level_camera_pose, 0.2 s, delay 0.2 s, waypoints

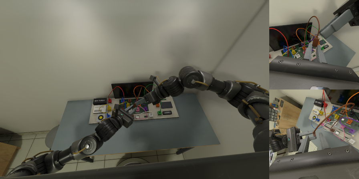R 28 532 326, -71 70 3, 53 50 69, 33. L -8 575 310, 56 39 73, 79 0 -61, 16. Base. Head -5 52. Camera 826, 0 79 62, 100 0 0
R507633332429570503553550569033 L498644327556539573579500439016 B500500500 E500500

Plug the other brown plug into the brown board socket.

R503637332429570504553549569033 L498643327556538573579500439000
